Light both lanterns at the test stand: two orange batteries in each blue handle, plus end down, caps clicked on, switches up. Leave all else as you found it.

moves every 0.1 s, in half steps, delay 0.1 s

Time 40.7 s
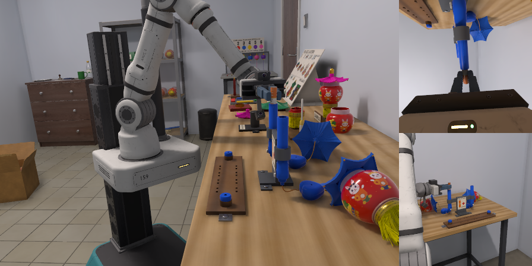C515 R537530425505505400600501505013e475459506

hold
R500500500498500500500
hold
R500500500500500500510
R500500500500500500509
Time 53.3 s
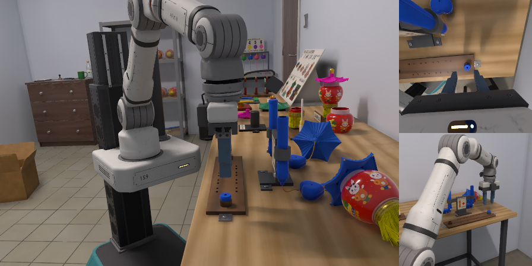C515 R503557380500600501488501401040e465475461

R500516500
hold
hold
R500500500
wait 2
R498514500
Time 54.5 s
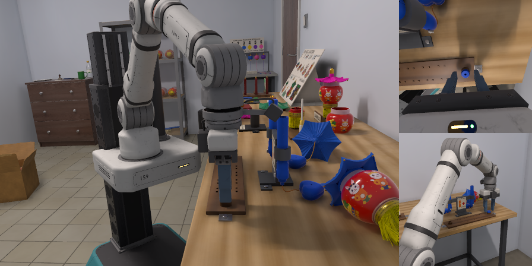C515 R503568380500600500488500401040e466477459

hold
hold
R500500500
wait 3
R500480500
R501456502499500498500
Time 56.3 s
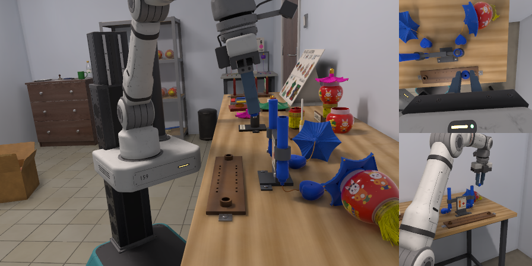C515 R520529387519598498488500401020e465469470

R548506505498500489500
R527508500499500494500
R511504498
R502500499
hold
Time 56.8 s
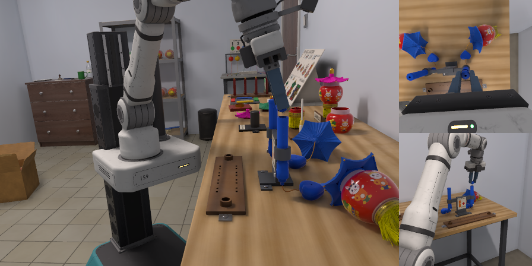C515 R531529389527596497488500401020e468470470

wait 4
R500502502
R500506502
R501510502
R501512502
R501512502
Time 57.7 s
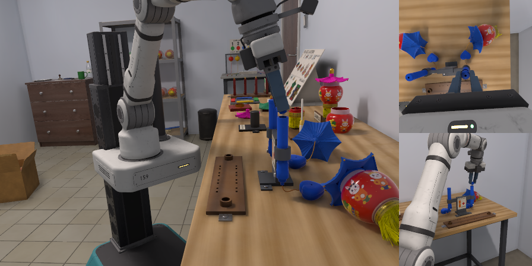C515 R532530389527596497488500401020e468470470

R500510502
R498508500501500504500
R496504499502500517500
R498504500502500525500
R500504500503500531500
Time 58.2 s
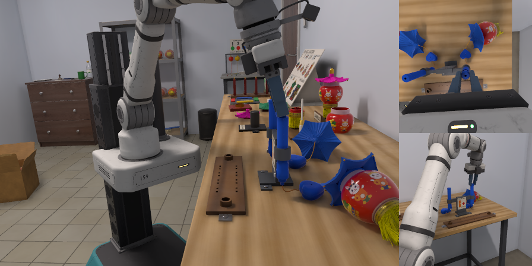C515 R531532389523597498488500401020e469471469

R498504500503500530500
R500508500504500526500
R500510500502500517500
R500514500
R500518500
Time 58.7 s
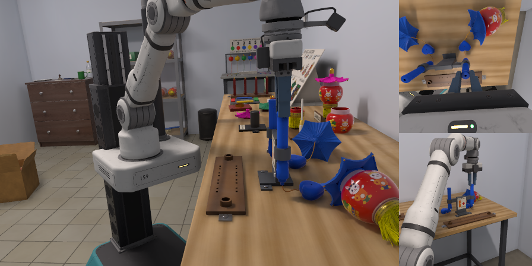C515 R532533389501600500488500401020e477478465

R500522500
R500526500
R500500500
hold
hold
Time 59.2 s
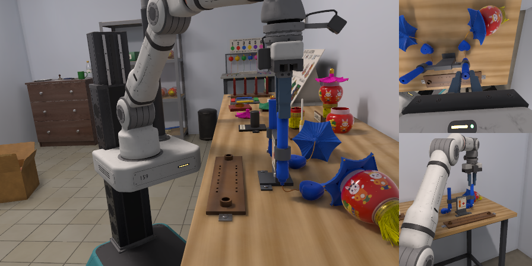C515 R532534389500600500488500401020e478478465

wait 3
R500496500
R500494500
R500492500
hold
hold
R500498502
hold
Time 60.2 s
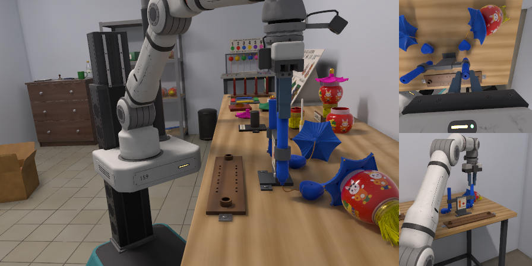C515 R532534389500600500488500401020e478478465

hold
hold
R500498500500500500500
hold
hold
hold
R500500500500500500514
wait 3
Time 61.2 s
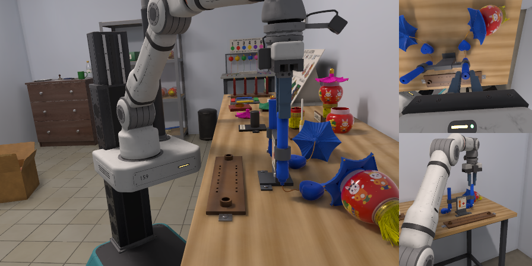C515 R532534389500600499488500401026e478478465

hold
hold
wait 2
R477494503502496492500
R456496504501490480500
R440520502501482461500
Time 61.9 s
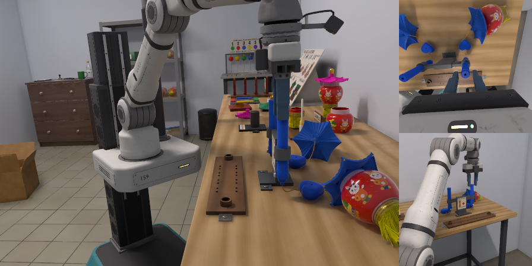C515 R529534389504600500490501401034e476477465

R444556501502476447500
R464588494501476445500
R488600491500478449500
R508598494500484463500
R514580495500490475500
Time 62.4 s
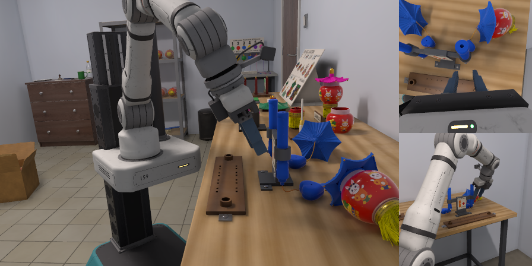C515 R520552388544589506510501401034e461469467

R513552497499494487500
R511532498
R506518499
R504508501
hold
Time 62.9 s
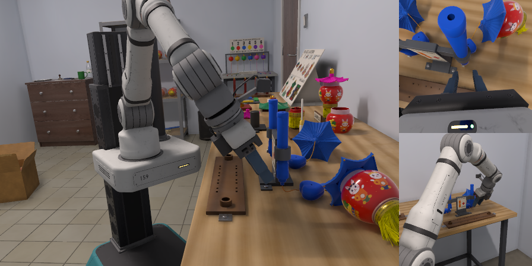C515 R523563387551586507514500401034e461473462

hold
hold
R502514527
R506528546
R511524540
R513512515
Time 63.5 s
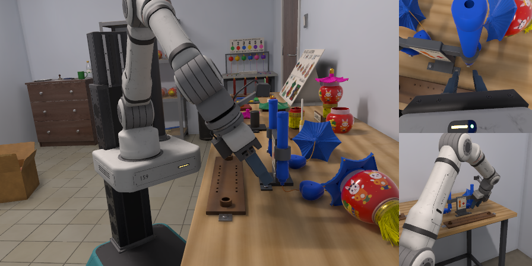C515 R524566392551586507514500401034e462472464

R510502502
R504494501
R500484500
R500480500
R500484500
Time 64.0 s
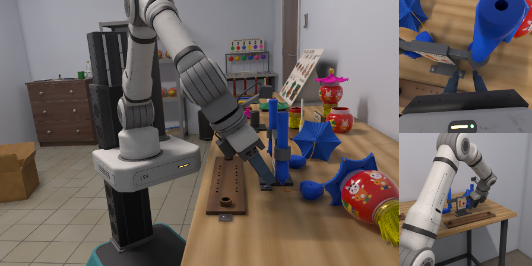C515 R525566394551586507514500401034e462471465

hold
hold
R490498516500504498500
R484500535500510498500
R487502565500516500500
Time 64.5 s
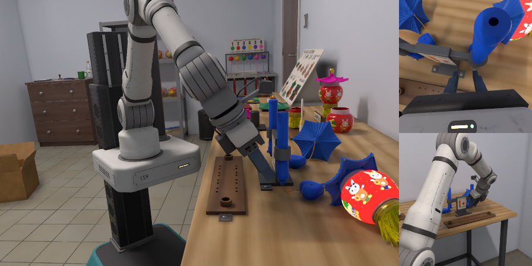C515 R525564395551586507513500401034e462470466

R498504586500520502500
R510502599500520500500
R514502598500520500500
R517504584500518500500
R515504567500514500500
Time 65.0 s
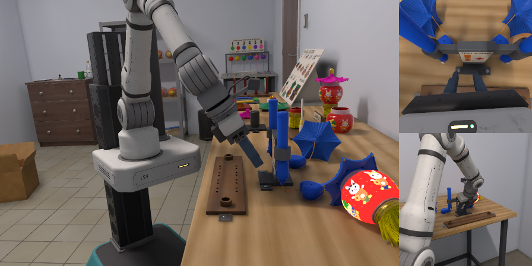C515 R525565416552585498496500400034e458460483

R510502545500510500500
R508500529
R505500514500502500500
R503500505
R500500502
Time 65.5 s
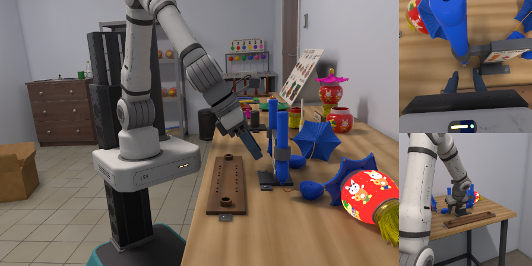C515 R528565427552585493488500401034e457457491

hold
hold
hold
R508504518
R517508535
R519508531
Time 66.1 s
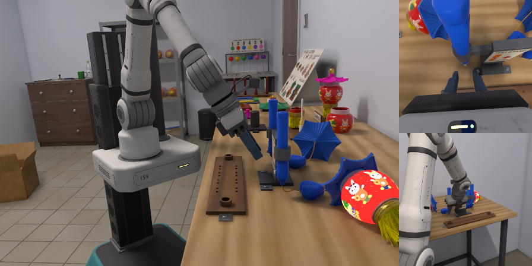C515 R528566428552585494488500401034e457457491

R516506512
R510500500
R506494499
R502486500
R500482500
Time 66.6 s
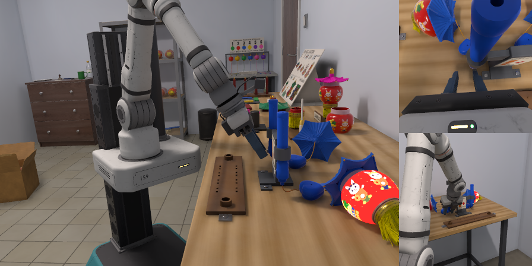C515 R532566432552585493488500401034e458457493

R500484500
R500492498
hold
R500496498500500500500
hold
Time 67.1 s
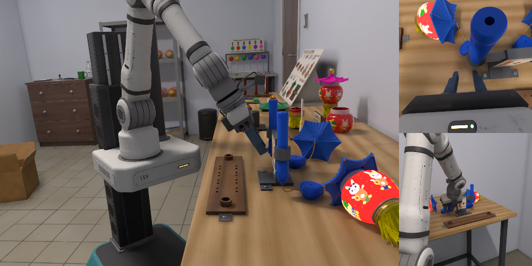C515 R532564432551586494488500401034e458456494

hold
R481496502499500504500
R458492504501500513500
R430480510502500525500
R413466512504500536536
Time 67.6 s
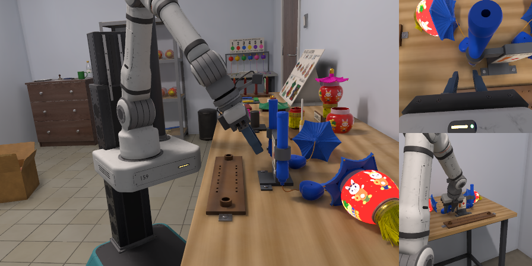C515 R528563432548588494488500401034e456455495

R411444512504500542500
R422430506504500542500
R450432503503500531500
R475444502502500519500
R491468502
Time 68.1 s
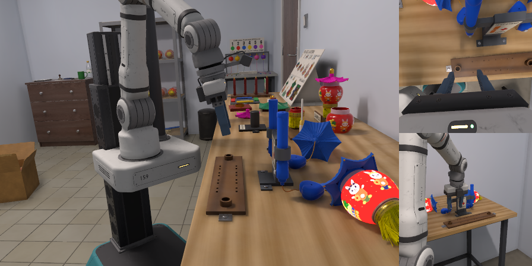C515 R509550435519598497488500401059e449452505

R498488500501500502500
hold
R500500500
hold
hold
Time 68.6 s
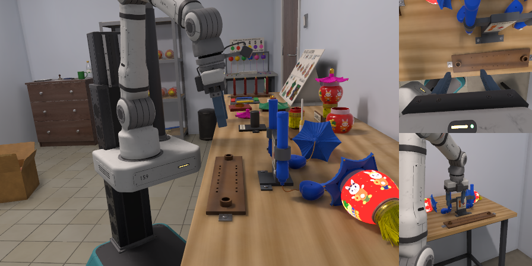C515 R508546435516599498488500401070e448452505

hold
hold
hold
hold
hold
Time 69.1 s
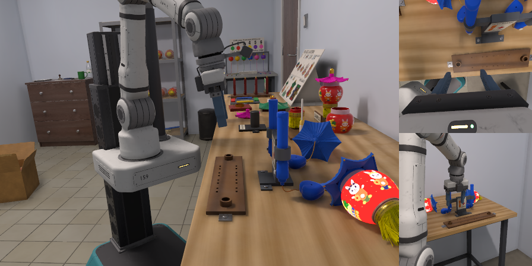C515 R508546435516599498488500401070e448452506

hold
hold
hold
hold
hold
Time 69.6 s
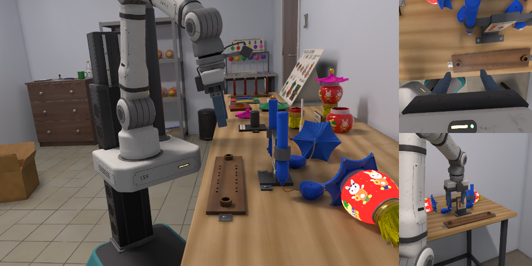C515 R508546435516599498488500401070e448452506

done
